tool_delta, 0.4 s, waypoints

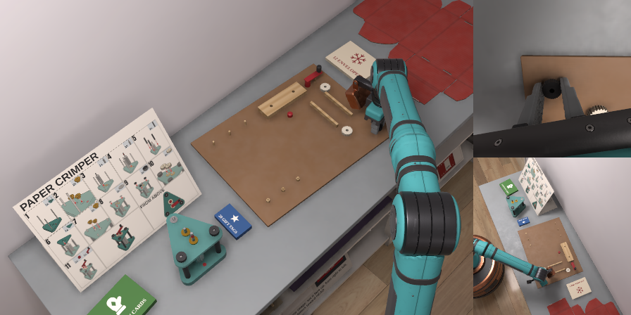R 326 1378 1051, 0 100 -1, -62 0 -78, 25. Camera 1403, -6 82 57, 100 7 0

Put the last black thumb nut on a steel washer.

R469588459500500471499
